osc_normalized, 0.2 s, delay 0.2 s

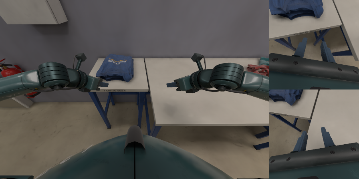R 446 -192 985, 64 30 -71, 41 -91 -1, 40. L 450 166 983, 63 -30 -71, -43 -90 0, 40. Base. Head 0 46. Camera 110 1 1288, 70 0 -72, 0 -100 0

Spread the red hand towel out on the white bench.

[0.000, 0.000, 0.000, 0.000, 0.000, 0.000, 0.28, 0.000, 0.000, 0.000, 0.000, 0.000, 0.000, 0.28, 0.002, -0.130, 0.001, 0.000, 0.000]
